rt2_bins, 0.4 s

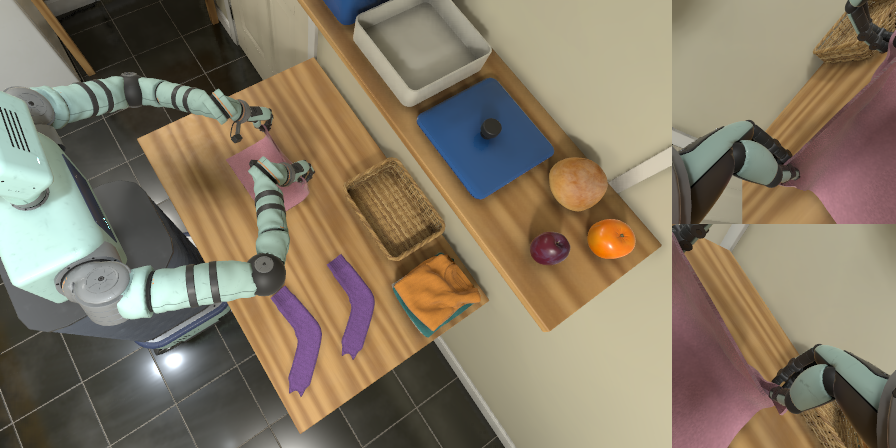R 588 -107 101, 9 -10 -99, 99 12 8, 1, tips 15 34 103, 19 48 105, 3 48 105. L 580 98 103, 9 0 -100, -99 7 -9, 0, tips 13 -31 105, 18 -43 106, 2 -41 105. Base. Camera 327 -541 1221, 23 22 -95, 84 -54 8

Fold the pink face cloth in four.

0 104 128 125 136 104 113 255 128 128 128 128 128 128 128 128 128 101 127 126 125 103 134 255 128 128 128 128 128 128 128 128 128 128 128 128
